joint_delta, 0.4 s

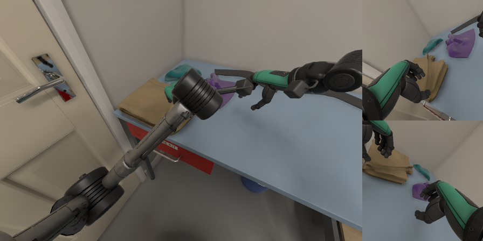R joints 83 69 -66 117 73 -47 17, 564 -176 938, 22 15 -96, 80 53 27, 40, tips 15 19 124, 21 75 125, 4 75 125, -13 75 122, -28 77 109. L joints 51 4 -45 119 -17 -115 51, 516 29 935, 27 6 -96, -91 -29 -28, 40, tips 15 -19 124, 21 -75 125, 4 -74 125, -12 -74 121, -28 -76 109. Torso joints 174. Base. Head 5 33. Camera 182 8 1218, 70 7 -71, 9 -100 -2

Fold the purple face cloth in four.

R538417517237721385192499t500500500l500500500 L546305525281440497502501t500501500l500500500 B500500500 E499500
